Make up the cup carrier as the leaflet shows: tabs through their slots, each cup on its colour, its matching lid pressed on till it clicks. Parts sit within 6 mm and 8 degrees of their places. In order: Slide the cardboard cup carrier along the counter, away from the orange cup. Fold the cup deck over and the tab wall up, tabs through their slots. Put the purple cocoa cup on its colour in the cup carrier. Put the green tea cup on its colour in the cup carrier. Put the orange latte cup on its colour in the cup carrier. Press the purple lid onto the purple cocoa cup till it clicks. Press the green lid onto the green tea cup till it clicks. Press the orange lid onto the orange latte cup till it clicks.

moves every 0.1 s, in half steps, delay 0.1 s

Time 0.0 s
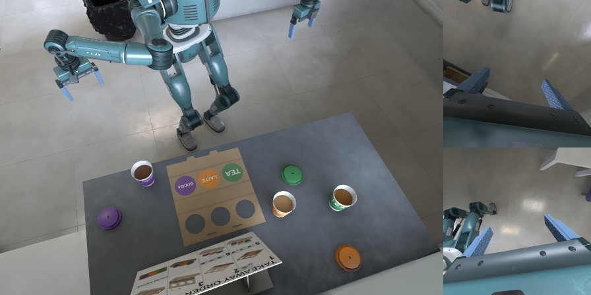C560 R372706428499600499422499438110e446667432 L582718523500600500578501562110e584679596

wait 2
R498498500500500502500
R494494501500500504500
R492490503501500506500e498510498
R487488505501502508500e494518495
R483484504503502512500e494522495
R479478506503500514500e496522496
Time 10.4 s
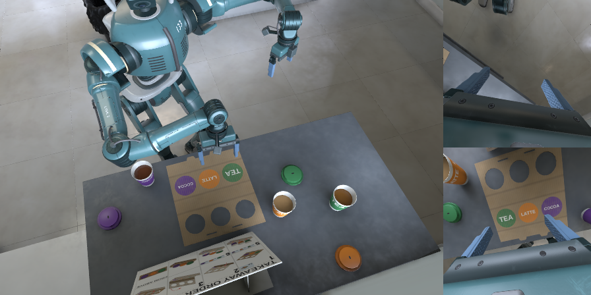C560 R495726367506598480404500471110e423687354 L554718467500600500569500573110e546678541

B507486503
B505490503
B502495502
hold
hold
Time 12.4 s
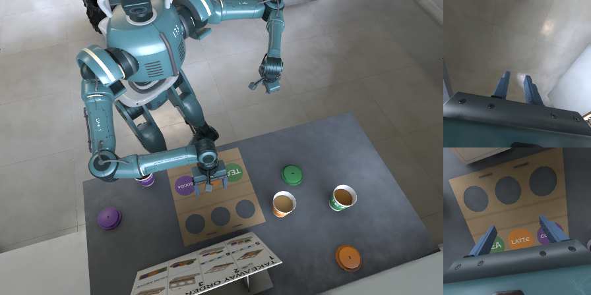C560 R488749348506598480405500470090e411696346 L545748467501593536460468586030e547689522

R500500500 L507552514518440501500
L494550499517440504500
L480544482517440506500
L467532467516440508500
L462520461515444508500
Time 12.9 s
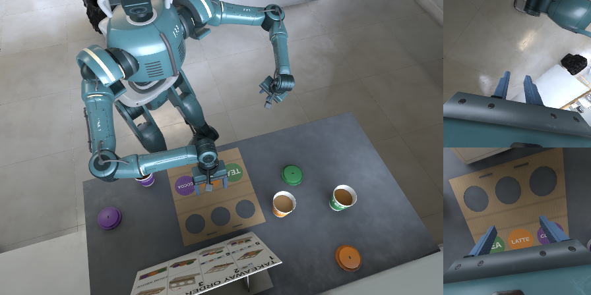C560 R489749348506598480405500470090e412696346 L543761467475586545424454546030e548695516

L474508473509464506500
L488502489
hold
hold
R509532498
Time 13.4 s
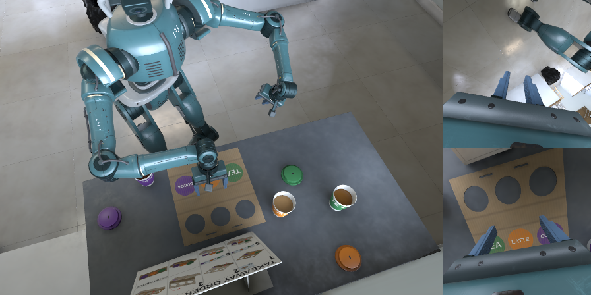C560 R488749348506598480405500470090e412696346 L538762463462582543418449526030e547698510

R516564496
R514580495
R509576496
R504564499
R502544500
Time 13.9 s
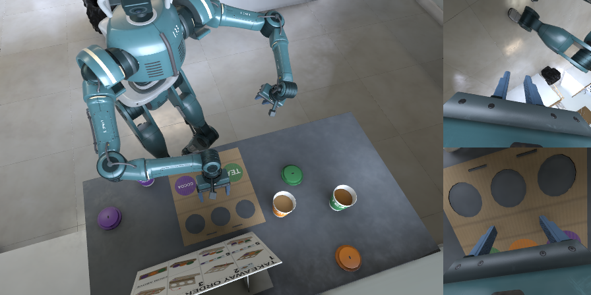C560 R491765347506598480405499470090e414702348 L538762463462582543418449526030e547698510

R500524500
R497516505 L499500498500496500500
R489514528 L482502481505474505500
R479514557 L462502461510452511500
R471514581 L451500450511440515500
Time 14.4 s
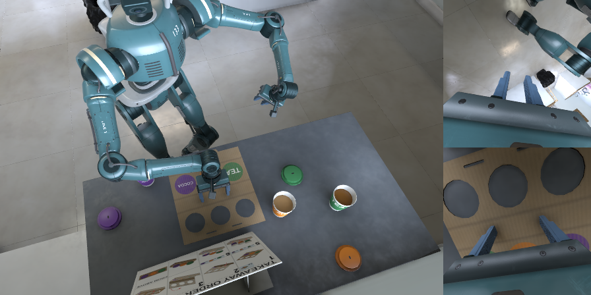C560 R491767350507598479405501470090e414704349 L536762460455580540417446515030e547699510

R469514587 L451496448510438517500
R471514581 L451492448508438518500
R474514570501500502500 L451490448505438520500
R482514545 L453486449503438521500
R491508518 L453484451501438521500
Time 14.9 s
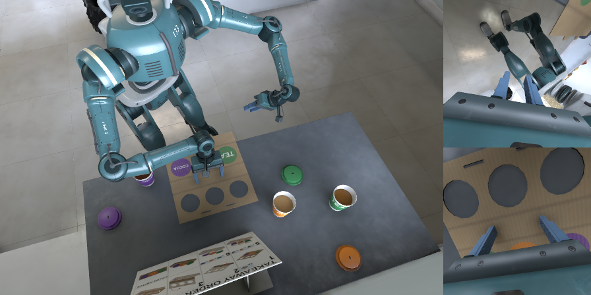C560 R485767369508597479405501470090e413707349 L523761447428568512432434466030e546704510

R500478498503500503500 L452478455499438520500
R510444484505500503460 L454474461497438520500
R535432453505500503460 L456466472493438519500
R551448429507500504460 L457462483491438518500e480478588
R558462418510500502460 L456468493489436518500e474470594
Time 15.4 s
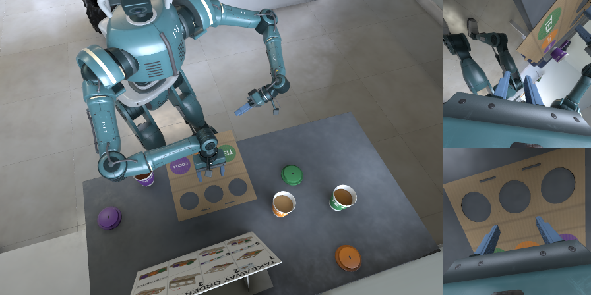C560 R489758363505598482404500470071e415703348 L511753437423554467472424441030e543705524

R552468427508500502460 L455482499487438517500
R532480455504500501460 L456502493486438515500
R512492485502500500460 L465516485486444513500
R500500498500500500460 L479514486492464508500
L493506494
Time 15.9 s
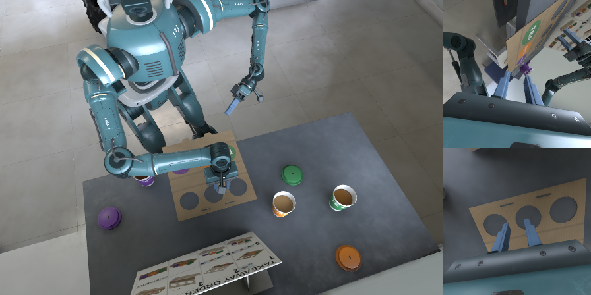C560 R498752351504599487404500471026e421698349 L500752435445539426515418445030e535701543

hold
hold
hold
hold
hold
R508500485502500500500 L500522494479500495500
